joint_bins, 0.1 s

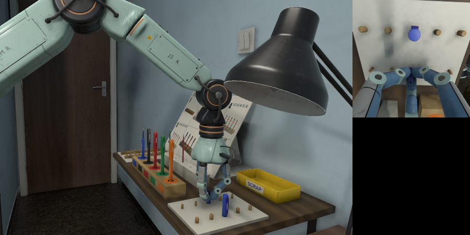R joints 26 33 85 7 52 -170, 488 -246 32, 0 1 -100, -77 64 0, 4, tips 0 -10 146, 8 5 147, -8 5 146. Torso joints 155. Base. Camera 31 -698 309, 60 79 -13, 79 -61 2

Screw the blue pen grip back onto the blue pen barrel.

129 123 127 128 134 127 0 128 128 128 128 128 128 128 128 128 128 128 128 128
